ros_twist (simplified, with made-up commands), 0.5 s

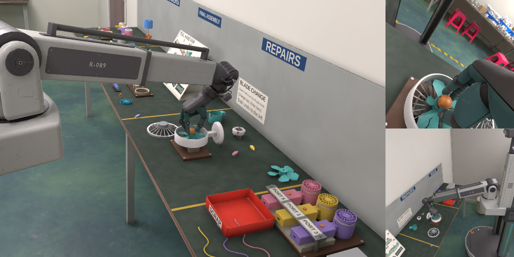R 661 91 87, 0 -1 -100, -90 43 0, 21, tips 15 29 122, 23 64 123, 6 65 123, -8 29 65, -17 31 56. Base. Camera -156 -884 712, 58 69 -44, 78 -62 7

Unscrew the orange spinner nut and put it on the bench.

twist: {linear: {x: 0.000, y: -0.001, z: -0.001}, angular: {x: -0.01, y: -0.01, z: -1.86}}
gripper: {position: 0.030}
thumb: {thumb_x: 0.000, thumb_y: -0.005, thumb_z: 0.000}
index: {index_x: 0.002, index_y: 0.011, index_z: 0.001}
middle: {middle_x: 0.000, middle_y: 0.010, middle_z: 0.000}
ring: {ring_x: 0.000, ring_y: 0.004, ring_z: 0.020}
little: {little_x: -0.003, little_y: 0.001, little_z: 0.020}
cmd_vel: {linear: {x: 0.000, y: 0.000}, angular: {z: 0.000}}
